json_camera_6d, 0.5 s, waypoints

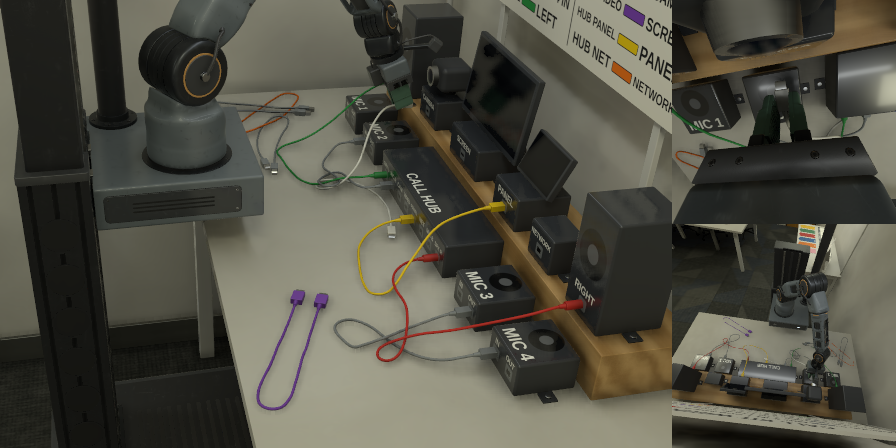R 138 -264 1903, 31 77 55, 24 50 -83, 15. Base. Camera 889, 4 -86 -51
{"arm": {"position": [0.138, -0.264, 1.903], "rotation": [0.919, -0.394, 0.029, 0.240, 0.499, -0.833], "gripper": 0.015}, "base": [0.000, 0.000, 0.000]}

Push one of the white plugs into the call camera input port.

{"arm": {"position": [0.158, -0.251, 1.913], "rotation": [0.915, -0.403, 0.030, 0.248, 0.502, -0.829], "gripper": 0.000}, "base": [0.000, 0.000, 0.000]}
